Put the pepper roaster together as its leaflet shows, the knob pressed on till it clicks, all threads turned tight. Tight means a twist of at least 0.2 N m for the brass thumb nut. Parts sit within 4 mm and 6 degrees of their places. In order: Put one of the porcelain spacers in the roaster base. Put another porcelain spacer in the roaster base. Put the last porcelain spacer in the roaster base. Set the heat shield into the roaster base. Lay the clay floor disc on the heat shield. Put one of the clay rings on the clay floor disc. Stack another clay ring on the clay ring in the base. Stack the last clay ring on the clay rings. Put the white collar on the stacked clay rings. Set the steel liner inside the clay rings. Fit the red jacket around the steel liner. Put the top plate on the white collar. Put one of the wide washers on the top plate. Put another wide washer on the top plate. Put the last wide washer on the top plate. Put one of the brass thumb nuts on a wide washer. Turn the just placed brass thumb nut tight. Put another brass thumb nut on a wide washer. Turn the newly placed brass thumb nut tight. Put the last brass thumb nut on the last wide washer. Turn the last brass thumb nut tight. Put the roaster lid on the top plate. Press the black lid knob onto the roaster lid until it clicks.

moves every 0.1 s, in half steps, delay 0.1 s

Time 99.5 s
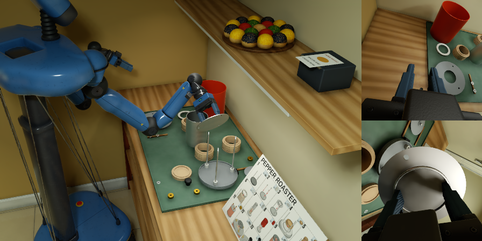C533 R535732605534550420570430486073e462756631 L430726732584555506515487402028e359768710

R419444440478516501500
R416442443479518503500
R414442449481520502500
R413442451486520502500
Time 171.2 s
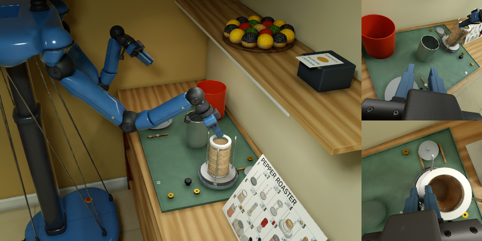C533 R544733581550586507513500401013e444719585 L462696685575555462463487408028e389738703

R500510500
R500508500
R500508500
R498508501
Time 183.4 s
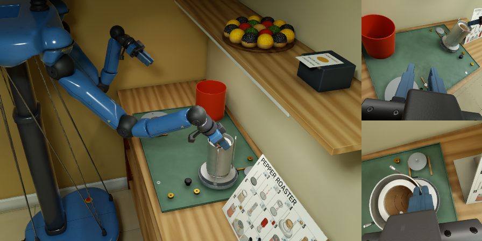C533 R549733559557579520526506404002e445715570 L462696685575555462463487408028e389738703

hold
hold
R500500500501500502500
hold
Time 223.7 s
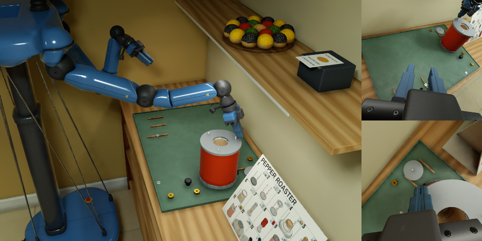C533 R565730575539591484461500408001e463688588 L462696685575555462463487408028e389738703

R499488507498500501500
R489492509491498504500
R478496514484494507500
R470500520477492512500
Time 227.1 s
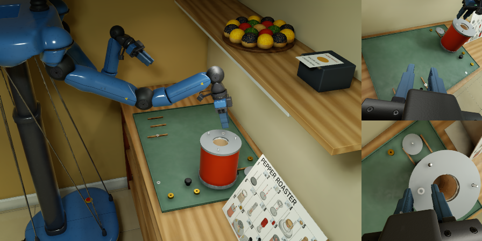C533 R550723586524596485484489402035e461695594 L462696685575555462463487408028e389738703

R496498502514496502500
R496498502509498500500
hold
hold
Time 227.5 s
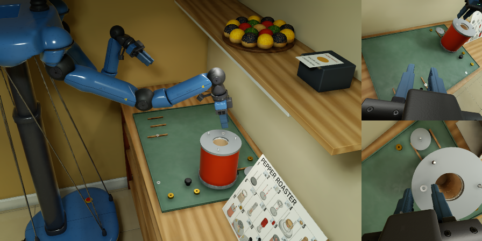C533 R549723586523597497487500401035e461694590 L462696685575555462463487408028e389738703

hold
R504514498
R506530495
R506536495
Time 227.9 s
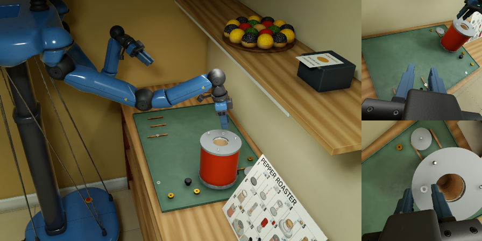C533 R550725586523597497487500401035e461694590 L462696686575555462463487408028e389738703

R505532498
R504530498
R499528498
R499518498
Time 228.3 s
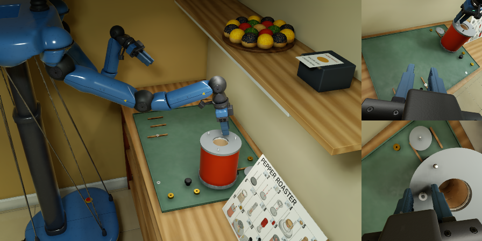C533 R551732585523597497487500401035e460696590 L462696685575555462463487408028e389738703

hold
R500502500
R500502500501500502474
hold
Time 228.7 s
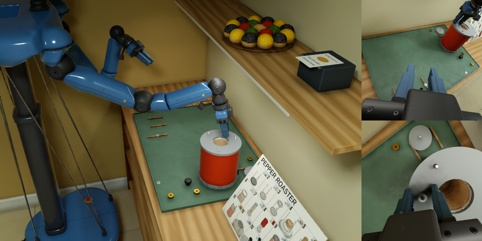C533 R551733585523597497487500401035e460696589 L462696686575554462463487408028e389738703

hold
hold
hold
hold
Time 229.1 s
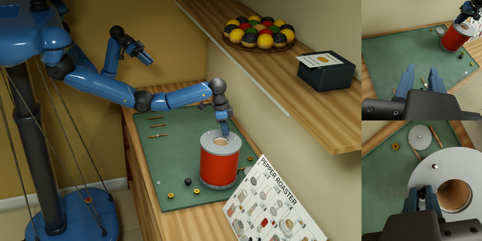C533 R551733585523597497487500401016e460696589 L462696685575555462463487408028e389738703

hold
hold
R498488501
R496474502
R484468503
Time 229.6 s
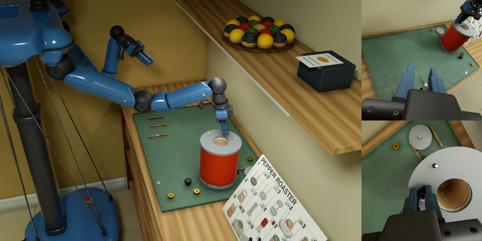C533 R550732585522597497487500401015e460696589 L462696685575555462463487408028e389738703

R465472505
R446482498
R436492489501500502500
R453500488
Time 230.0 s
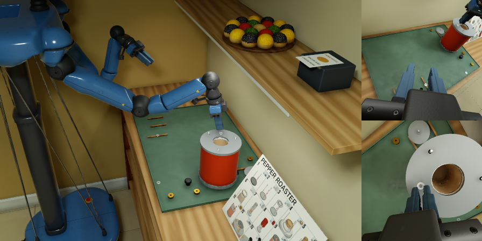C533 R542727585523597497487500401009e457702590 L462696686575555462463487408028e389738703

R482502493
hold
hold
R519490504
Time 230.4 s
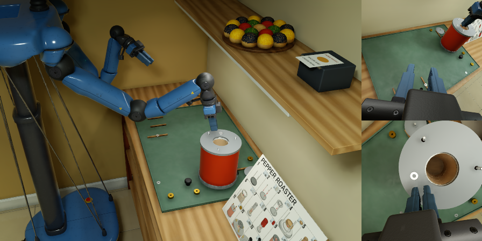C533 R538727584522598498487501401009e454707589 L462696685575555462463487408028e389738703

R536482506500500500527
R540480506
R535484504499502498500
R519490503
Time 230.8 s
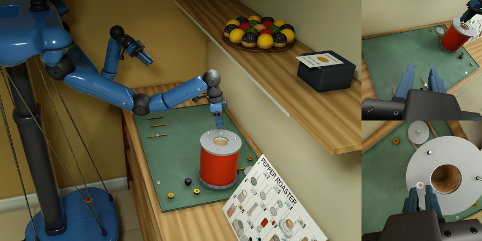C533 R545724585522598498487500401023e458700589 L462696685575555462463487408028e389738703

R505496502
hold
hold
hold
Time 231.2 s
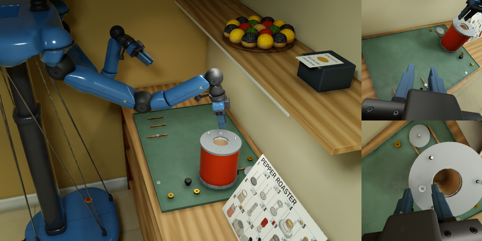C533 R546723585522597497486500401036e460697590 L462696685575555462463487408028e389738703

hold
R503514501
R506528499498498501500
R506534499
R504534500
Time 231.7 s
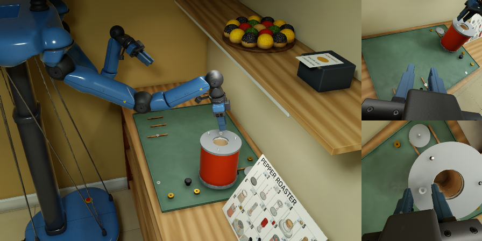C533 R547726585522597497487500401036e459697590 L462696685575555462463487408028e389738703

R501534502
R500528500
R500516500
hold
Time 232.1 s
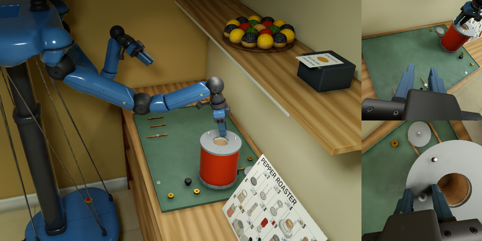C533 R548733586522597497487499401036e458699590 L462696685575555462463487408028e389738703

hold
R500506500501500502474
hold
hold
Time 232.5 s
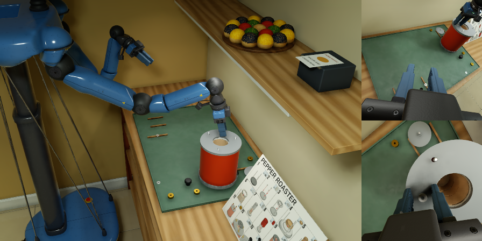C533 R548733586522597497487500401036e459699590 L462696685575554462463487408028e389738703

hold
hold
hold
hold
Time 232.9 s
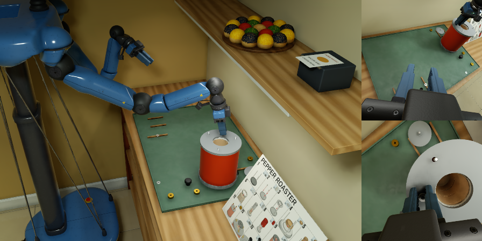C533 R548733586522597497487500401016e459699590 L461696686575554462463487408028e389738703

hold
R497486499500500500494
R491470500
R468466497
R444474492
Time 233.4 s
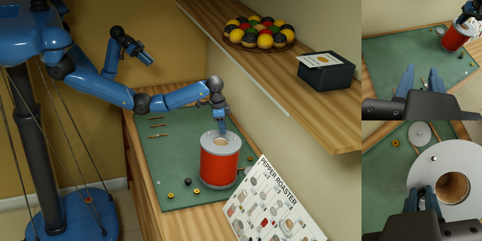C533 R547730586522597497487500401015e458699590 L462696685575555462463487408028e389738703

R440488487
R448500486
R469504490
hold
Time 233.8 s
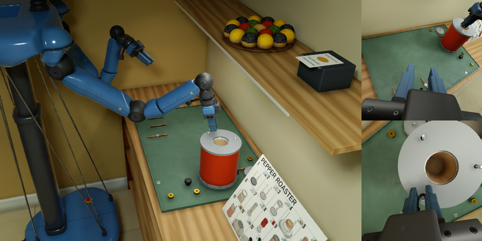C533 R535727584523597497487500401015e453709589 L462696685575554462463487408028e389738703

hold
hold
hold
R500502500
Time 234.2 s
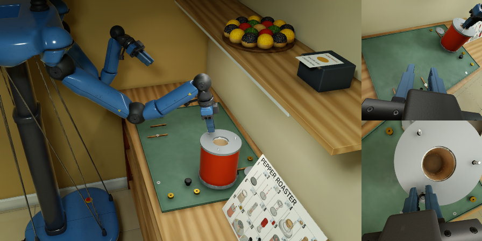C533 R534728583522598497487500401015e452710588 L462696685575555462463487408028e389738703

R499508498
R499510498
R500510500
R500510500
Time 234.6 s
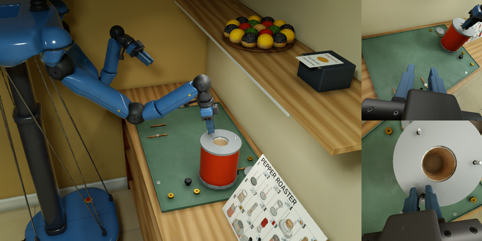C533 R534729583522597497487500401015e452711588 L462696685575555462463487408028e389738703

R498508501
R498512501
R500518500
R500520500
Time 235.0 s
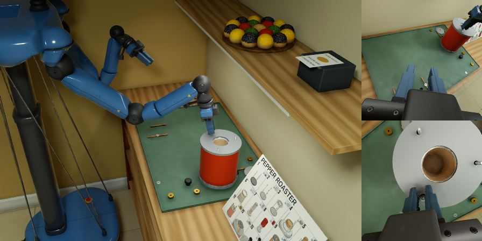C533 R534730583523597497487500401015e451711588 L461696686575554462463487408028e389738703

R502500499500500500500
R500500500
hold
hold
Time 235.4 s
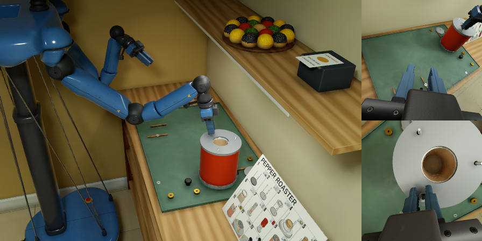C533 R535730583523597497487500401015e451711588 L462696685575555462463487408028e389738703

hold
hold
R500500500501500502500
R500504500
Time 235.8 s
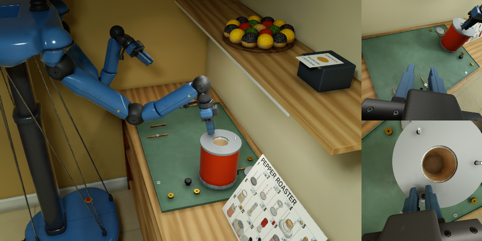C533 R534730583523597497487500401015e451711588 L462696685575555462463487408028e389738703

R500508500
R500512500
R500516500
R502510499
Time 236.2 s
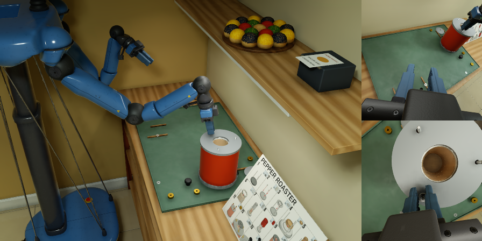C533 R534731583522598497487500401015e451711588 L461696686575554462463487408028e389738703

hold
hold
R502500499499500498511
hold
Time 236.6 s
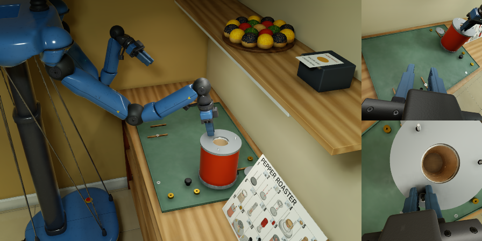C533 R534733583522598497487500401015e450712588 L462696685575555462463487408028e389738703

hold
hold
R501494502
R503478503
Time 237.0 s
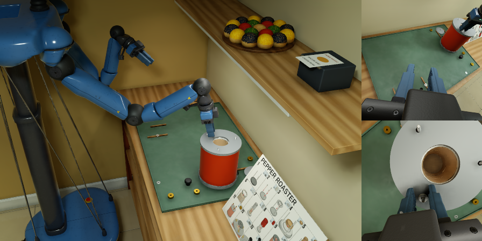C533 R535733583522597497487500401026e450712588 L462696685575555462463487408028e389738703

R508466508498500496500
R513464518499498492500
R511474535499496487500
R498490549499496487500
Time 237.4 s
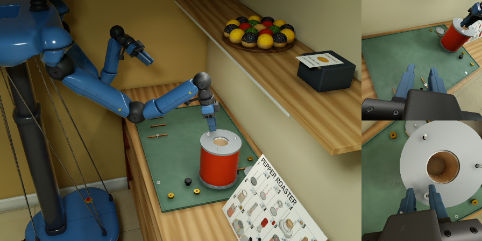C533 R537726586526596496488500401026e452710589 L462696685575555462463487408028e389738703

R478510558498494490509
R458530563499494492500
R443542565499494494500
R434548564500492496500
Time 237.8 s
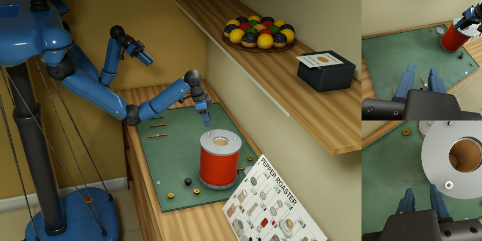C533 R531730599534594496492499400035e446718596 L462696686575555462463487408028e389738703

R431550561501492497500
R430550560501494497500
R430548560501494497500
R428550559501494497500
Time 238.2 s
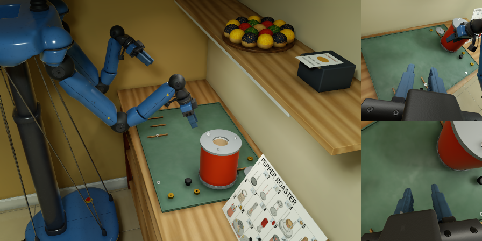C533 R515741613537593499497500400035e431731601 L462696685575555462463487408028e389738703

R428550559501492497500
R429548558499492498500
R429548558499494498500
R429550558502494499500
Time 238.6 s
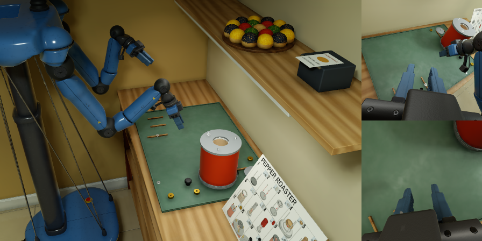C533 R499752626539592500503499400035e415740604 L462696685575555462463487408028e389738703

R429550558502492499500
R428548559501492497500
R428546559501494497500
R429548558499494498500
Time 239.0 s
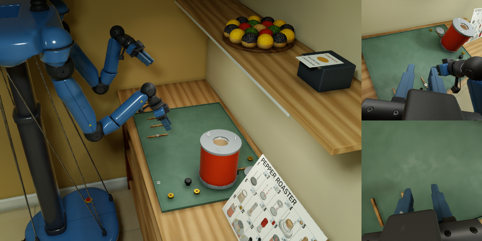C533 R483763639541591503508500400035e399745603 L462696685575555462463487408028e389738703

R436544553499494498500
R448534541502494499500
R466524526
R484512514
